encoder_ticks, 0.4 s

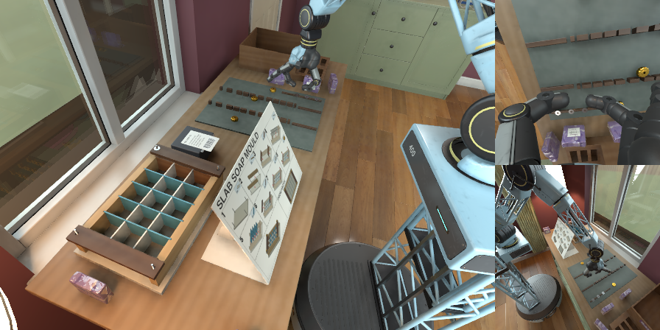R joints 59 44 1 101 -1 35 -35, 427 -573 126, 1 0 -100, 93 -37 1, 26, tips 0 -26 158, 30 124 157, 0 24 160, -30 125 157. Torso joints 604. Base. Camera 549 500 726, 4 -70 -72, -99 -12 6
2715,2547,2064,3195,2034,2445,1652,26,0,-26,158,30,124,157,0,24,160,-30,125,157,604,0,0,2048

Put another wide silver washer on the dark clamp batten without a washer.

2823,2585,2084,3142,2006,2461,1511,26,0,-26,157,30,124,157,0,24,160,-30,125,157,604,0,0,2048
